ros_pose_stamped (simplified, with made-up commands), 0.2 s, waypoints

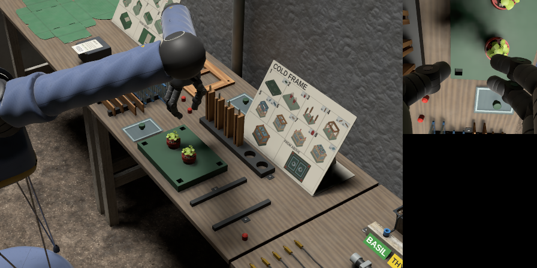R 689 -223 950, 0 0 -100, -100 -1 0, 48, tips 0 -36 177, 15 35 178, -15 34 178. Base. Camera -245 -1785 2237, 43 67 -61, 84 -54 -1
pose: {position: {x: 0.6893, y: -0.2233, z: 0.9501}, orientation: {x: -0.709, y: 0.705, z: 0.003, w: 0.001}}
gripper: {position: 0.0478}
thumb: {thumb_x: 0.0000, thumb_y: -0.0359, thumb_z: 0.1768}
index: {index_x: 0.0152, index_y: 0.0347, index_z: 0.1782}
middle: {middle_x: -0.0152, middle_y: 0.0340, middle_z: 0.1781}
base: {forward: 0.0000, left: 0.0000, turn_left: 0.000}

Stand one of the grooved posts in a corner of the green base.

pose: {position: {x: 0.7488, y: -0.2193, z: 0.9753}, orientation: {x: -0.709, y: 0.705, z: 0.000, w: 0.000}}
gripper: {position: 0.0396}
thumb: {thumb_x: 0.0000, thumb_y: -0.0320, thumb_z: 0.1768}
index: {index_x: 0.0152, index_y: 0.0310, index_z: 0.1782}
middle: {middle_x: -0.0152, middle_y: 0.0300, middle_z: 0.1782}
